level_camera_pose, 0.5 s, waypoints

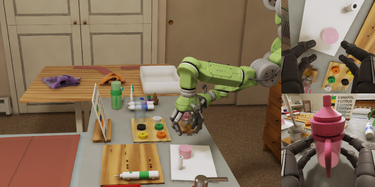R 239 663 1583, -83 15 -54, -55 -1 84, 53, tips 18 -34 146, 18 34 146, -18 34 146, -18 -34 146. L 184 595 1190, 1 100 1, -96 1 -28, 53, tips 18 34 146, 18 -34 146, -18 -35 146, -18 34 146. Base. Camera 1517, 0 35 94, 100 0 0
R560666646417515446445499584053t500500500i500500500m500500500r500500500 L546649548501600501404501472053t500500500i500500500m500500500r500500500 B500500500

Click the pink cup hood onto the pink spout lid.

R560666646417515446445499584037t500527491i501461487m501461487r501539485 L546654544500600500407500464053i500501500
